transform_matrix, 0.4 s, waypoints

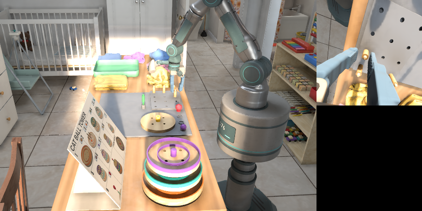R 282 -392 64, 0 0 -100, 97 -25 0, 31. Base. Camera 977 1077 823, -33 -82 -47, -93 37 1
matrix: 0.251 0.968 -0.002 0.282 0.968 -0.251 0.002 -0.392 0.002 -0.002 -1.000 0.064; gripper: 0.031
base: 0.000 0.000 0.000

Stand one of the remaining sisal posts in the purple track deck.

matrix: 0.251 0.968 -0.001 0.280 0.968 -0.251 -0.004 -0.391 -0.004 0.000 -1.000 0.046; gripper: 0.025
